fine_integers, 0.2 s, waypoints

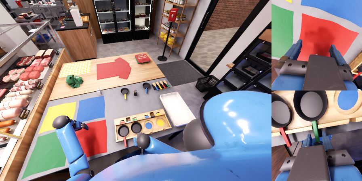R 235 -110 49, 22 -3 -97, -14 -99 0, 36. L 454 297 87, 9 0 -100, 0 -100 0, 94. Base. Camera 102 -28 820, 60 -23 -77, -36 -93 0
23523,-11048,4926,31020,-2212,3520,3618,45357,29703,8677,-31360,-34,-1364,9400,0,0,0

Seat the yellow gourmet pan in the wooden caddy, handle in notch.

26682,-11203,9926,31000,-2198,3330,4118,45380,29682,8701,-31356,-53,-1174,9400,27,-23,-3
